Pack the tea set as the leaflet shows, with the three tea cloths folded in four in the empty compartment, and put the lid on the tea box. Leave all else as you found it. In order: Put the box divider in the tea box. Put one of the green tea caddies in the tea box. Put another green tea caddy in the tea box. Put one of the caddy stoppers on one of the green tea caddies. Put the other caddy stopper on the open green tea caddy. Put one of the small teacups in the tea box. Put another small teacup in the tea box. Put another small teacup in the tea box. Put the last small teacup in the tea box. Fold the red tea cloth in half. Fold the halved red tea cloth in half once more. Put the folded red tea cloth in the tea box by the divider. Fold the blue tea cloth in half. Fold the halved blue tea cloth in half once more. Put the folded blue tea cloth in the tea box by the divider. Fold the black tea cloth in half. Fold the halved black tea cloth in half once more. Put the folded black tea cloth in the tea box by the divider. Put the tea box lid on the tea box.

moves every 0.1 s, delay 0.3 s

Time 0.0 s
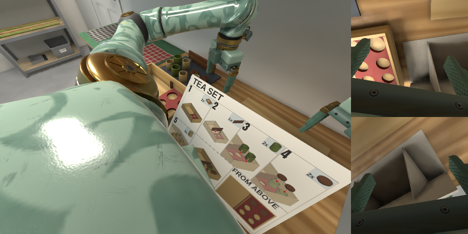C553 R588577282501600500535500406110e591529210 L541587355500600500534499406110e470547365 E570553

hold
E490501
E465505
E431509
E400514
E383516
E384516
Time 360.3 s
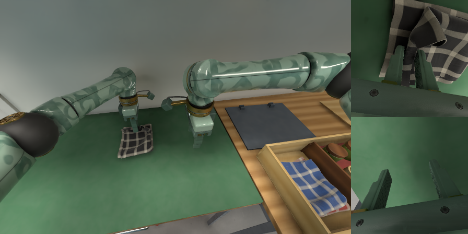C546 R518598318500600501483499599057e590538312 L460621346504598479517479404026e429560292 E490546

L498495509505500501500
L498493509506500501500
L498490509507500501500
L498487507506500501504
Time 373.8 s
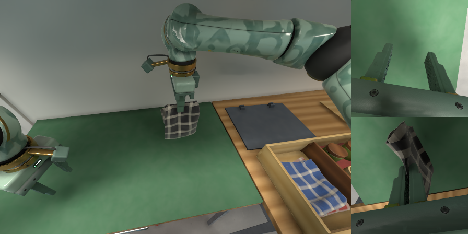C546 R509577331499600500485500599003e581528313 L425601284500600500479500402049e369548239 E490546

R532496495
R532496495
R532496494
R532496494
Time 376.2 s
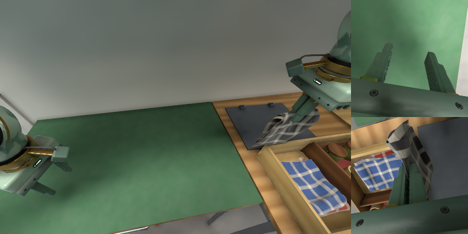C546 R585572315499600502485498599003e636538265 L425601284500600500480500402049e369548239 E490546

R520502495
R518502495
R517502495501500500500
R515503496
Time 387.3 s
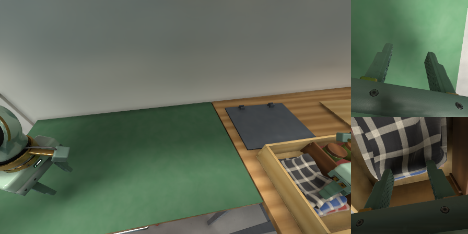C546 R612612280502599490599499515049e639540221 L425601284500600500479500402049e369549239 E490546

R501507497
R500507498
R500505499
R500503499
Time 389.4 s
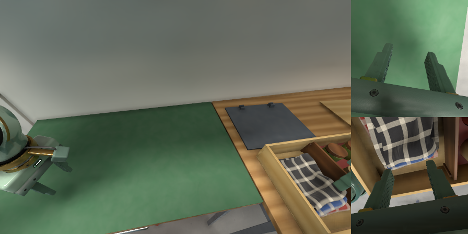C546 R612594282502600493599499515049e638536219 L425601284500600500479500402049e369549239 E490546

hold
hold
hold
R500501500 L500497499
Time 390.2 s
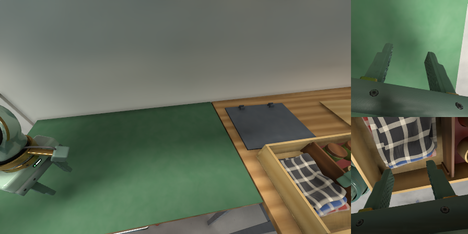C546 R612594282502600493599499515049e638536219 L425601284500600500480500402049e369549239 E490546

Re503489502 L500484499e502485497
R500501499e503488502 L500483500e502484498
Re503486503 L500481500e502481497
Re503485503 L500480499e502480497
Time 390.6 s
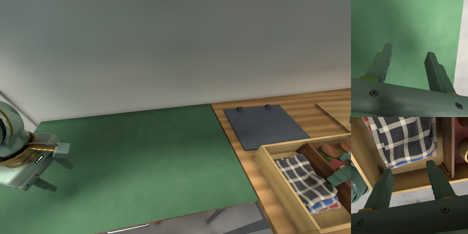C546 R611600285501600493599500515049e639538223 L425601287500600500479500402049e369549241 E490546

R501500499e503485504 L500478500e502480497
Re503484504 L500478500e503479497
Re503483505 L500478500e503477497
Re503482506 L500478499e502477497
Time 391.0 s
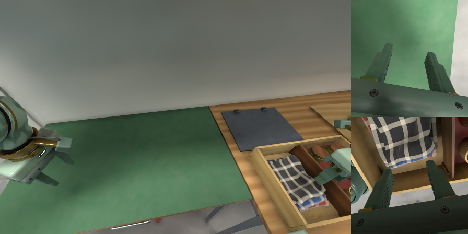C546 R611608288501600493599500515049e640541228 L424601290500600500480500402049e369550243 E490546

Re502482506 L500478500e502479497
Re502482507 L500479500e502479498
Re502483506 L500480500e502480498
R500499499e502484506 L500481500e502481498
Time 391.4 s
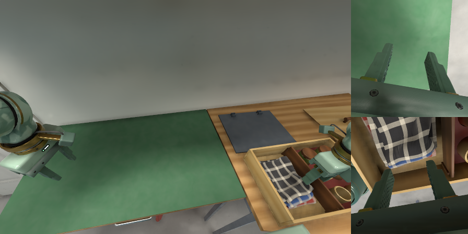C546 R610618292501600493599500515049e640543234 L423601294500600500480500402049e370550245 E490546

Re501485506 L500483500e502482498
Re501487506 L500485499e501485498
Re501489505 L500488499e501488499
Re500492504 L500490500e501490499
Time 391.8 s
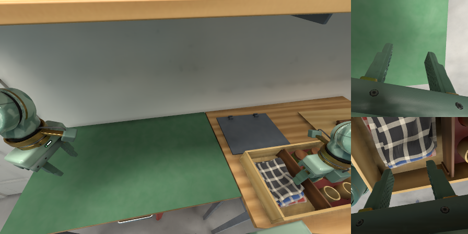C546 R609626295501600493599500515049e640545239 L423602297500600500479500402049e370550247 E490546

L500492500e501491500
R500498499 L500495500e500496499
hold
hold
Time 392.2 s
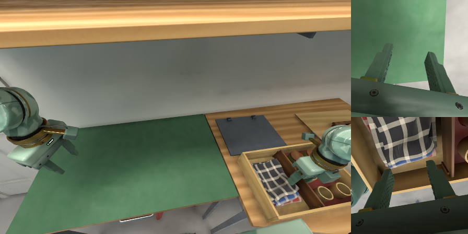C546 R609631296501600493599500515049e640545242 L423602298500600500480500402049e370550248 E490546

hold
hold
hold
R499499501
B499499500
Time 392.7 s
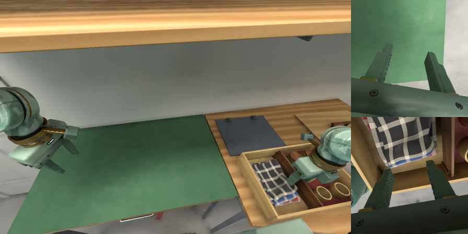C546 R609631296501600493599500515049e640545242 L423602298500600500479500402049e370551248 E490546

R498500501 B498498500
R498500501 B498497501
R497500501 B498497501
R496499502 B497496501
R495499502 B496495501
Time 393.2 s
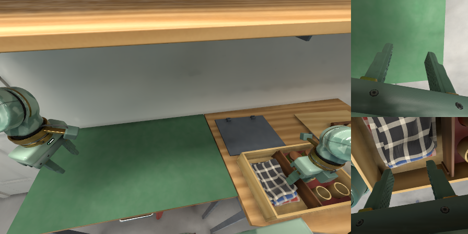C546 R608631297501600493599500515049e640545243 L423602298500600500479500402049e370550248 E490546

R495499502 L500499499 B495495501
R494500502 B495494501
R493500503 B495493501
R493500504 B494493502
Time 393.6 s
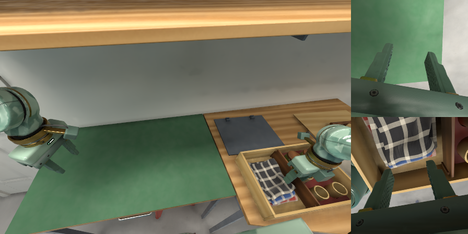C546 R607631297501600493599500515049e640546245 L423602298500600500479500402049e370550248 E490546

R492500504500501500500 B493493502
R491499503 B493492502
R491499503 B493491502
R491500505 B492490502
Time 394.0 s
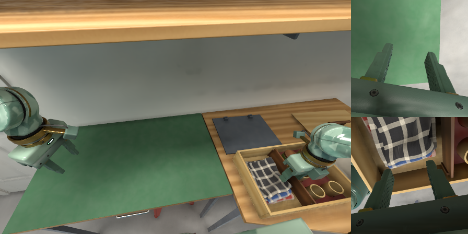C546 R604631299501600493599500514049e640546248 L422602298500600500479500402049e370550248 E490546

R490500505 B492490502
R490500505500501500500 B492489502
R489500505 B491489503
R488500506 B490489503
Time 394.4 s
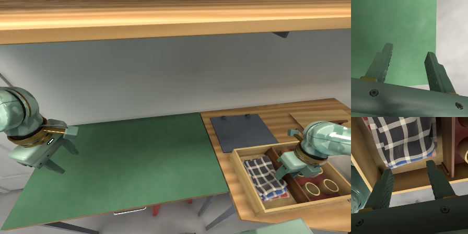C546 R600631301502600493599499514049e639546253 L422602298500600500479500402049e370550248 E490546

R488499505 B490488503
R488499505 B490488502
R488500506500501500500 B490488503
R487500507 B490487503
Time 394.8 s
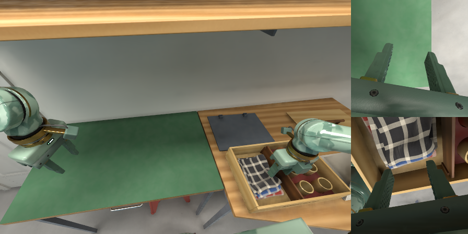C546 R595631303502600493599499513049e638546259 L423602298500600500479500402049e370550248 E490546

R487499507 B489486503
R488500507 B489487503
R487500506500501501500 B489487503
R486499507 B489486503
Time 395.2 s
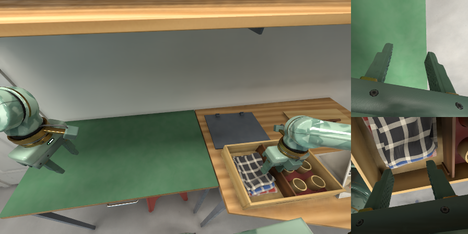C546 R590631306502600493599499512049e637547265 L423602298500600500479500402049e370550248 E490546

R486499507 B489486503
R487500507 B489486503
R486500507501501500500 B488486503
R486500507 B488486503
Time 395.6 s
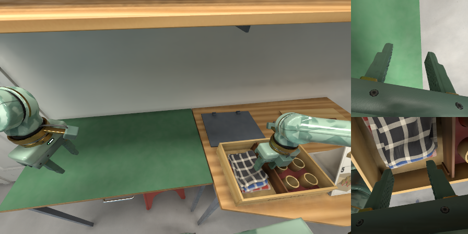C546 R584631309501600493599500511049e635547271 L423602298500600500479500402049e370550248 E490546

R486500506 B489487503
R487499507 B489487503
R487499508 B489486503
R487499507500501500500 B489486503
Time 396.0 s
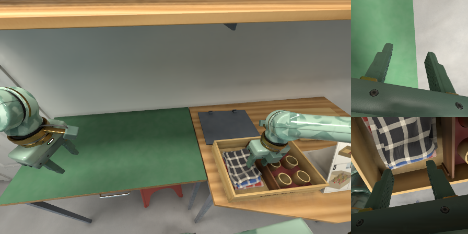C546 R578631312501600494599499510049e631548278 L422602298500600500479500402049e370550248 E490546

R487500506 B489487503
R487500507 B489487503
R487500507 B489487503
R488500506500501501500 B490488503
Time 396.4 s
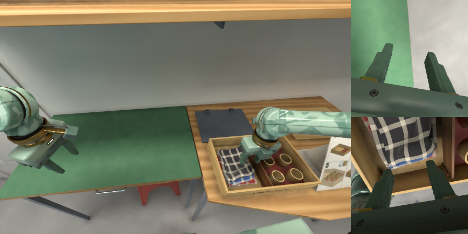C546 R572631315502600493600499509049e628548283 L422602298500600500479500402049e370550248 E490546

R489500506 B490488503
R488499506e490498513 B490488503
R488499506 B490488502
R489499506 B491489502
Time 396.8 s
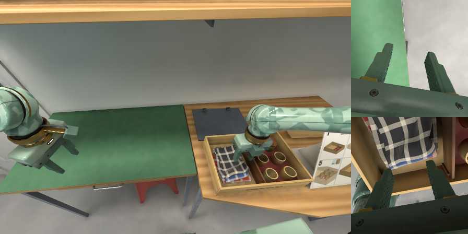C546 R567631318501600493600500509049e625549288 L422602298500600500479500402049e370550248 E490546

R490500505500501500500 B492490502
R491500505 B492490502
R490500505 B492490502
R491500505 B492491502
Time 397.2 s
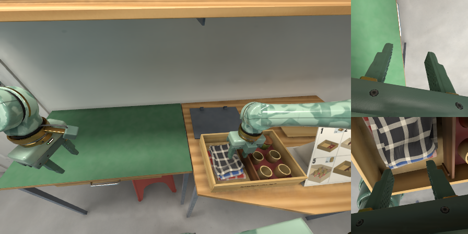C546 R563631320501600493600500508049e621548293 L422602298500600500479500402049e370550248 E490546

R492499504 B493492502
R493499504 B494492502
R493499504 B494493502
R494500504500501500500 B494493502
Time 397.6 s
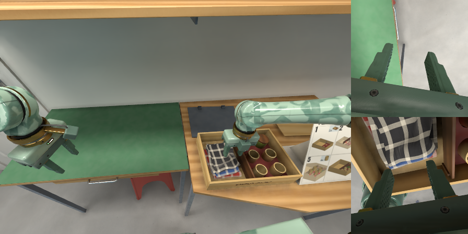C546 R559631322501600493600500508049e618548296 L422602298500600500480500402049e370550248 E490546

R494500503 B495494501
R494500502 B496495501
R496500502 B496496501
R496499502 B497496501
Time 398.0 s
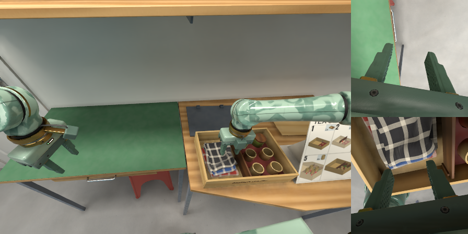C546 R556631324501600493600499507049e616548299 L422602298500600500479500402049e370550248 E490546

R497499501 B498496501
R498500502 B498497501
hold
R499499500 B499499500
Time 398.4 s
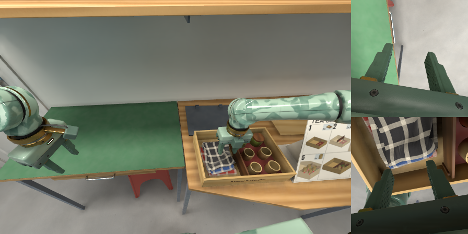C546 R555631325501600493600499507049e614548300 L423602298500600500479500402049e370550248 E490546

hold
hold
R500500500
hold
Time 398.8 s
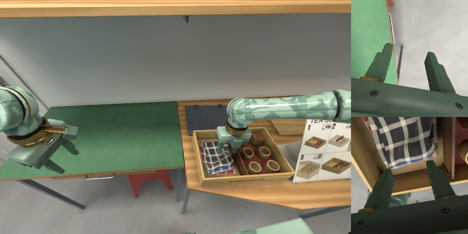C546 R554631325501600493600499507049e614548300 L423602298500600500479500402049e370550248 E490546

hold
hold
hold
hold
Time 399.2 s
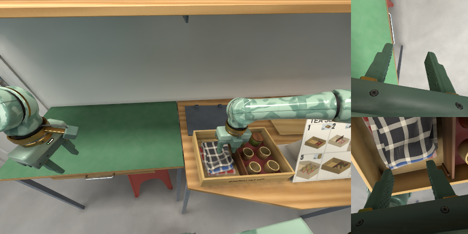C546 R554631325501600493600499507049e614549300 L423602298500600500479500402049e370550248 E490546

hold
R499500499 B500498501
R498500499 B500497501
R498500499 B500497502
R498499499500501500500 B499497502
R497499498 B499495503
R497499497 B500494503
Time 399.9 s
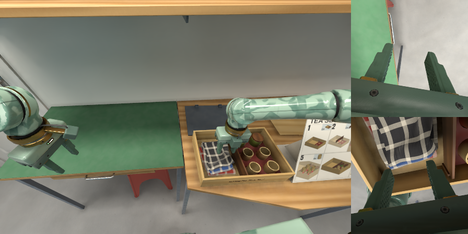C546 R554631325501600493600499507049e613549301 L422602298500600500479500402049e370550248 E490546

R497500498 B500494503
R496500499500501500500 B499494503
R495500498 B499493504
R495499496500501500500 B500492505
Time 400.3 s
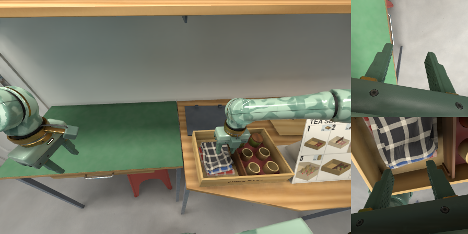C546 R553631325501600493600499506049e613549302 L423602298500600501479500402049e370550248 E490546

R495500497 B500491505
R495500498500501500500 B499490505
R494500497500501500500 B499490505
R493499496500501500500 B499489506
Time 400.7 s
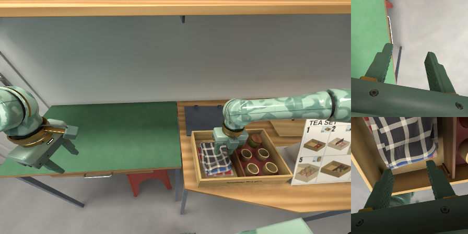C546 R551631324501600493600499505049e612549303 L423602298500600501479500402049e371550248 E490546

R492499496500502500500 B499489506
R493499497 B499488507
R493500497500501501500 B499488507
R492500496500501501500 B499487507
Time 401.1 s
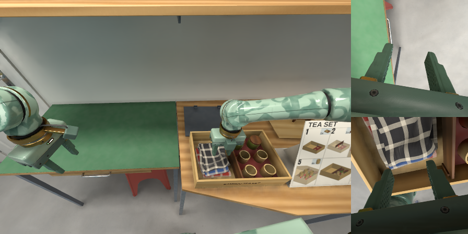C546 R548631323501600493600499503049e610549304 L423602298500600500479500402049e371550248 E490546

R492500496500502500500 B499487507
R491499496 B499486508
R491499497500502500500 B499485508
R491500496 B499485508
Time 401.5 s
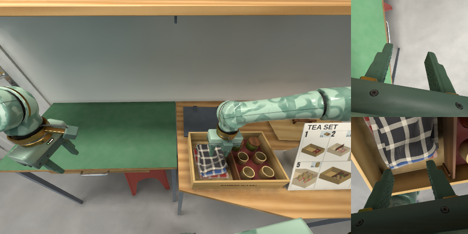C546 R545631321500600493600500501049e608549305 L423602298500600500479500402049e371550248 E490546

R491500496500502500500 B499485508
R490500496 B499484509
R489499496500501500500 B499484509
R490499496500502500500 B499484509
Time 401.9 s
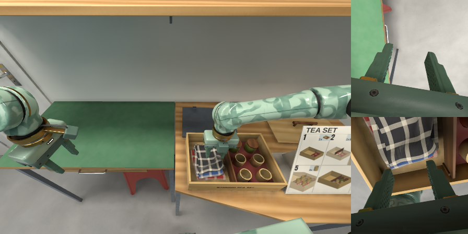C546 R541631320500600493600499499049e605549307 L422602298500600500479500402049e371550248 E490546

R490499496 B499483509
R489500496500502501500 B498483510
R489500496500502501500 B498483510
R489500495500502500500 B499483509
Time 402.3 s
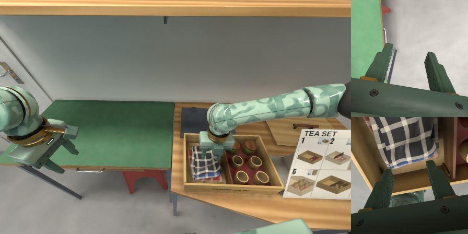C546 R536631318501600493600499496049e602549310 L423602298500600500479500402049e371550248 E490546

R489499496 B499482509
R489500497500502500500 B499482510
R489500497 B499482510
R489500496500502500500 B499482510
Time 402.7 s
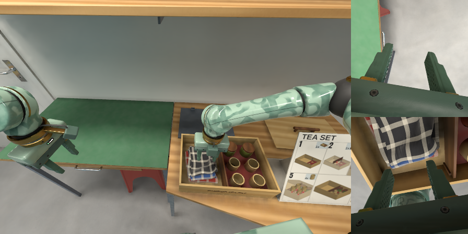C546 R532631316500600493600499493049e598550312 L423602298500600501479500402049e371550248 E490546

R488499496500502500500 B498482510
R488499496500502500500 B498482510
R489499496500502500500 B499482510
R489500497500502500500 B499482510
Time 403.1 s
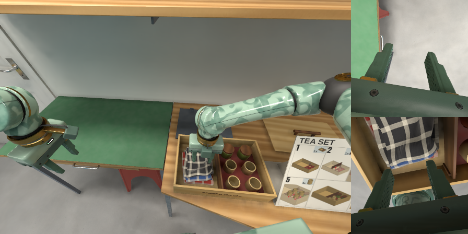C546 R527631315500600493600499491049e594550314 L423602298500600500479500402049e371550248 E490546

R488500498500502501500 B499482510
R488500497500502501500 B498482510
R489499496500502500500 B498482509
R489499496500502500500 B499482509
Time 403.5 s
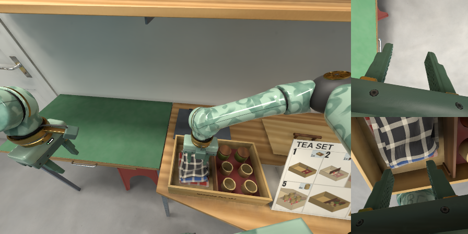C546 R522631314500600493599499488049e589550315 L423602298500600500479500402049e371550248 E490546

R489500497500502500500 B499483509
R489500498500502500500 B499483510
R489500497500502500500 B499483510
R489499497 B499484509
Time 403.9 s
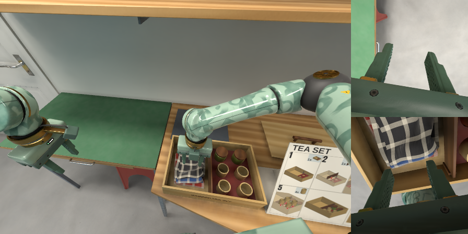C546 R517631313500600493599499485049e585550317 L422602298500600501479500402049e371550248 E490546

R490500497500502500500 B498484508
R490499498 B499484508
R490499498500501500500 B499484509
R490500498500502501500 B499485509
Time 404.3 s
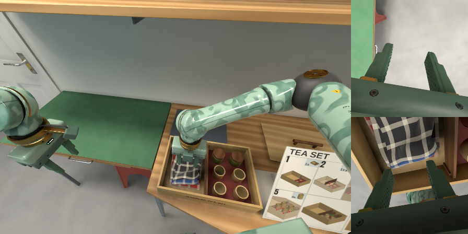C546 R513631312500600493598499482049e580551318 L422602298500600500479500402049e371550248 E490546

R490500498 B499486508
R491499498500501500500 B499486508
R491499498500502500500 B499486507
R491500498 B499487507
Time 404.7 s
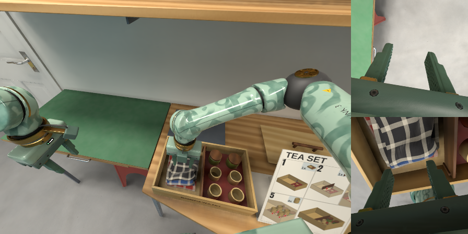C546 R508631311499600493598500480049e576551319 L422602298500600500479500402049e371550248 E490546

R492500498 B499488507
R492499498500501500500 B499488507
R492499499 B499488506
R493500499500501500500 B499489506
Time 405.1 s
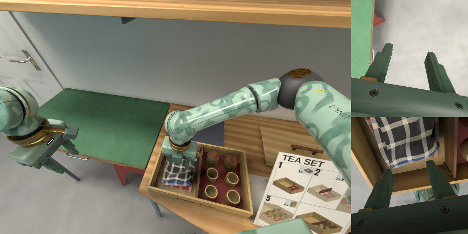C546 R505631310499600493597500478049e572551319 L422602298500600500479500402049e371550248 E490546

R494500499500502500500 B499490506
R494499499 B499491505
R494499499 B499491505
R495500499 B500491505
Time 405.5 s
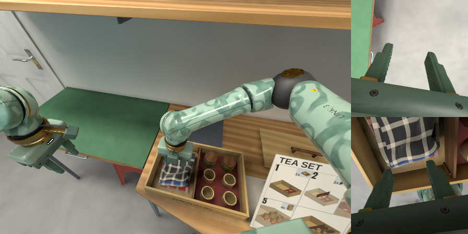C546 R501631310499600493597499476049e569551319 L422602298500600500479500402049e370550248 E490546

R496500499500501500500 B500492504
R496500499 B499493503
R495499499 B499494503
R496499499 B500495503
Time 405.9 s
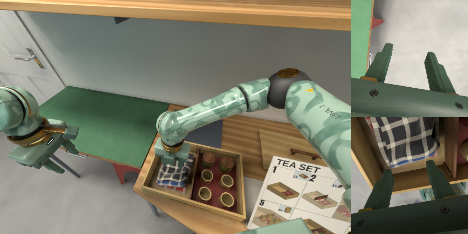C546 R499631309499600493597499475049e567551320 L423602298500600500479500402049e371550248 E490546

R497499499500501500500 B500496503
R498500500 B500496502
R498500499 B500496502
R499500499
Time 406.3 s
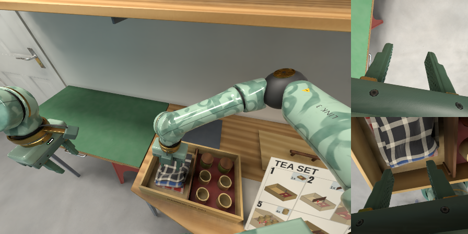C546 R498631309499600493597499474049e565551320 L423602298500600500479500402049e370550248 E490546

R499500500 B499498501
hold
hold
hold
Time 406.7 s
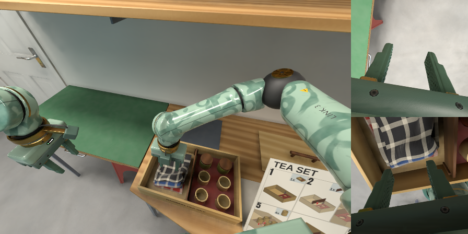C546 R497631309499600493596499473049e564551320 L422602298500600500480500402049e370550248 E490546

hold
E499501
E484503
E455509
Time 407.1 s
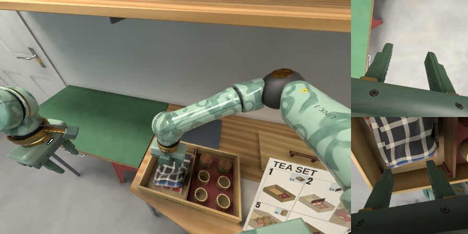C546 R497631309499600493596499473049e564551320 L423602298500600500479500402049e370550248 E490546

E422515
E399519
E396519
E415516
